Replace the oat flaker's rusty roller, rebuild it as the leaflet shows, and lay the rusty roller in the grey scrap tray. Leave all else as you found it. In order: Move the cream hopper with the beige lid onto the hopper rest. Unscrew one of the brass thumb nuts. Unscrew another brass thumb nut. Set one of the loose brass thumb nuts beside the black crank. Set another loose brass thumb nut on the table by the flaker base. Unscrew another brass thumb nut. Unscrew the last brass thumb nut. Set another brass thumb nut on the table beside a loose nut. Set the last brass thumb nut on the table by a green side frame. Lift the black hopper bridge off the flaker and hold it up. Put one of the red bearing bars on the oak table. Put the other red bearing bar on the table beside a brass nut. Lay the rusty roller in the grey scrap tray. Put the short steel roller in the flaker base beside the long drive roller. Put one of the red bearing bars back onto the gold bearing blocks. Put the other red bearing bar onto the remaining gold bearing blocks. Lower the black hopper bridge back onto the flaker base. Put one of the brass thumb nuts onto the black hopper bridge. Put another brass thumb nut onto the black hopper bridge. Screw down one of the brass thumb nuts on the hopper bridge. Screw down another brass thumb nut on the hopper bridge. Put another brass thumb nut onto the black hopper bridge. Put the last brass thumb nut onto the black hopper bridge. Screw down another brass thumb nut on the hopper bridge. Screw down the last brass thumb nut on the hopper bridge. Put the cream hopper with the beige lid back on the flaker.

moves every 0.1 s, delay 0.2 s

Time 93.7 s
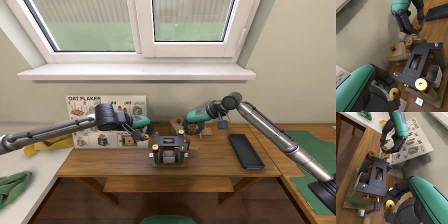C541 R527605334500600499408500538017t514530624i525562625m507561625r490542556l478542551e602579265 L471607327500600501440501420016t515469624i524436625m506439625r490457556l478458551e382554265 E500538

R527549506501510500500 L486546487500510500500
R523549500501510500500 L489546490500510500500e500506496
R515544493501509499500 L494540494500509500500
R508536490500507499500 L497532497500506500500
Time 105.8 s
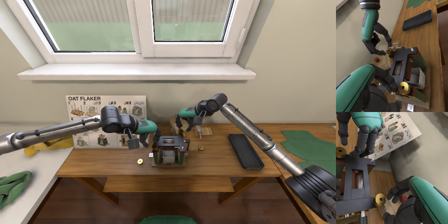C541 R518608344500600500421500561026t515526624i524568625m506568625r490541566l479539560e592583271 L479607323500600500422500438026t515475625i523434625m506432625r490460566l478461560e384554270 E500538

R506501495 L515502492
R499501486 L521501490e510503512
R490501475 L523500490
R489500467 L522499491
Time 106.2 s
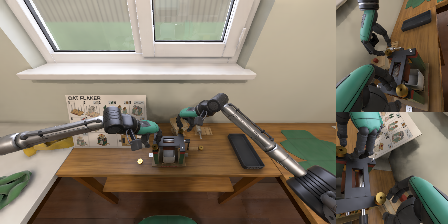C541 R519608343500600500421500561026t515526624i524568625m506568625r490541566l479539560e594583270 L482608321500600500422500438027t515475625i523433625m506432625r490460566l478461560e386555271 E500538

R492501467 L519499489t506491499
R492501489i499494499m500493498 L506499481t507485498
R492501517i500499500m500489498 L491500477t504484497
R496500528m500492498 L478501493t501495499
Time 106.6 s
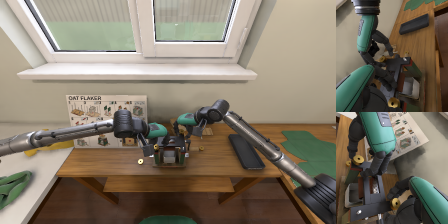C541 R515608331500600501421499561031t515526624i524569626m507576627r490541566l479539560e597585265 L490608317500600500422500438037t513485626i523433625m506432625r490460566l478461560e392556276 E500538

R501500526 L473501513t499501500
R502500524m500499500 L470500520t498504501
R502499521m500502501 L471500517m499506499
R511499509m500503501 L491500513m500507499
